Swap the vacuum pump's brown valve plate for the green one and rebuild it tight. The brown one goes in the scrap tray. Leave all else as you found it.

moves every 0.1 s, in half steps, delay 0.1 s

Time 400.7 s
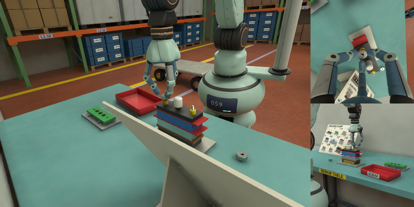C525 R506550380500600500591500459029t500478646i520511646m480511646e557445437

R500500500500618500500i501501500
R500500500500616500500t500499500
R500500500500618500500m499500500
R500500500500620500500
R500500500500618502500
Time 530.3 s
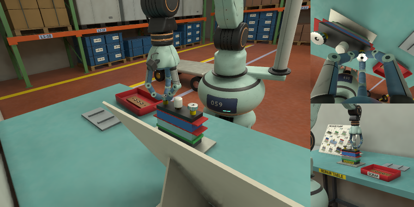C525 R506554380500600500453500588020t500482645i514509645m484509645e555446435

R502496500500612500500t500520489i474486482m526482481
R502494500500570502500t500507497i490495495m510493495
R502490500500522502500t500499500i501500500m499500500
R502484500500478500500t500498500i502501500m498501500
R500480500500448500500i500501499
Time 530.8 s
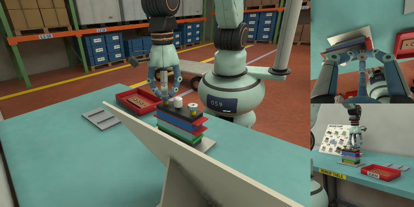C525 R506552380500600500492500600024t500479645i517510646m483510646e556445436

R500488500500416500500
R500498500500394498500t500499500i502502500m498501500
R500502500502384498500t500498501i504502501m497501500
R500500500502380500500t500498501
R500500500500380500500t500498501
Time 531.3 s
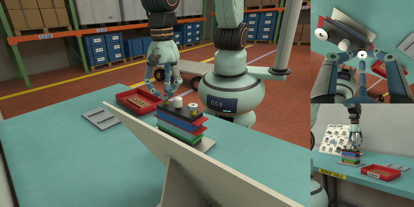C525 R506551380500600500411500546030t500477646i520512646m480511646e556445436

R500500500500380498500m499501501
R500500500500382498500i501500501
R500500500500382500500
R500500500500382500500t500499500
R500500500502380500500
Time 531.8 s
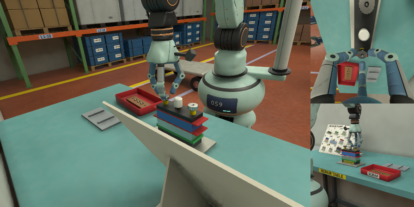C525 R506551380500600500414500450032t500476646i521512647m479512647e557445437

R500500500502380500500
R500500500500380498500
R500500500500382498500
R500500500500382500500
R500500500500382500500
